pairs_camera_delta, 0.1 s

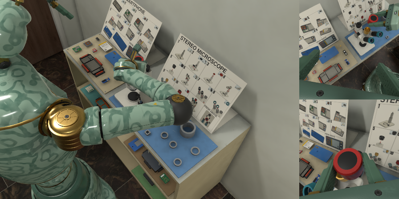R -50 -165 1200, 20 -30 93, 97 19 -15, 47. L -304 -379 1095, 60 45 65, -13 87 -48, 110. Base. Camera 1139, 0 -61 -80

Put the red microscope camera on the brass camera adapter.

R: position x=-23 y=-7 z=+10 rotation rx=+0.0 ry=-0.9 rz=-1.2 grip=-10 | L: position x=+0 y=+0 z=+0
